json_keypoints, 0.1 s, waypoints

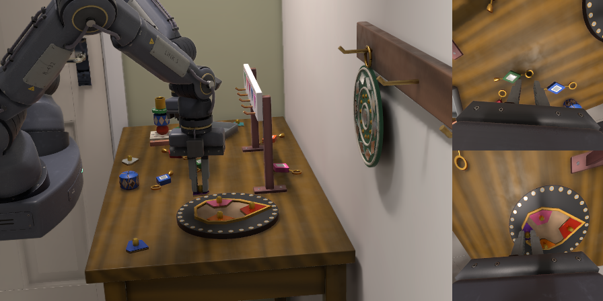R 455 -145 70, -1 0 -100, 99 -15 -1, 11. L 443 135 80, 8 -5 -100, -54 -84 0, 25. Base. Camera 447 -1550 603, 5 95 -31, 100 -6 -5
{"right": {"points": [455.2, -145.0, 189.5, 439.0, -142.4, 69.6, 470.1, -147.0, 69.4]}, "left": {"points": [433.6, 141.7, 199.3, 430.4, 116.2, 79.9, 454.8, 154.5, 79.8]}, "base": [0.0, 0.0, 0.000]}

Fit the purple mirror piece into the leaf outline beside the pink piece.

{"right": {"points": [463.8, -148.1, 175.1, 449.4, -146.0, 55.2, 477.5, -149.8, 55.1]}, "left": {"points": [435.6, 194.3, 199.1, 434.5, 170.5, 79.3, 452.9, 212.0, 79.5]}, "base": [0.2, -0.8, 0.000]}
